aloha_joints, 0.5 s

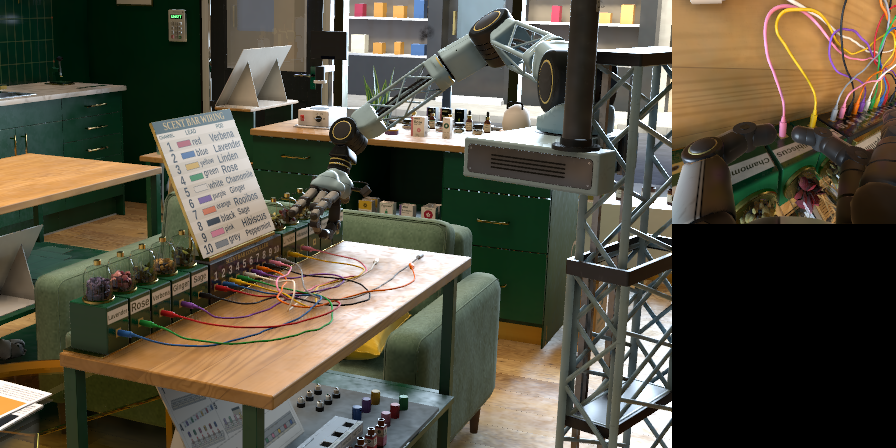R joints 41 79 52 88 -35 46 -96, 749 37 955, -11 50 -86, -27 82 51, 17, tips 0 -21 158, 30 124 157, 0 19 160, -30 123 159. Torso joints 752. Base. Camera -1015 1937 1569, 65 -73 -22, -74 -67 2
[0.718, 1.383, 0.908, 1.532, -0.609, 0.805, -1.676, 0.11, 0.000, -0.021, 0.158, 0.030, 0.124, 0.157, 0.000, 0.019, 0.160, -0.030, 0.123, 0.159, 0.752, 0.000, 0.000, 0.000]

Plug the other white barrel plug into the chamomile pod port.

[0.725, 1.200, 0.773, 1.786, -0.641, 0.457, -1.324, 0.11, 0.000, -0.022, 0.158, 0.030, 0.124, 0.158, 0.000, 0.019, 0.160, -0.030, 0.125, 0.157, 0.753, 0.000, 0.000, 0.000]
